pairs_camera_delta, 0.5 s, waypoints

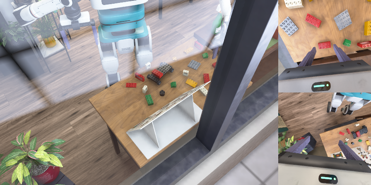R -279 -242 1241, 5 59 81, 98 -17 6, 128. L 493 -194 1542, 5 59 81, -54 -66 52, 78. Base. Camera 1215, -5 -59 -81

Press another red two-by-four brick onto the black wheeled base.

R: position x=+0 y=+0 z=+0 | L: position x=+3 y=+28 z=+38 rotation rx=+0.0 ry=+0.0 rz=-0.1 | base forward=+0 left=+0 turn_left=+0.0
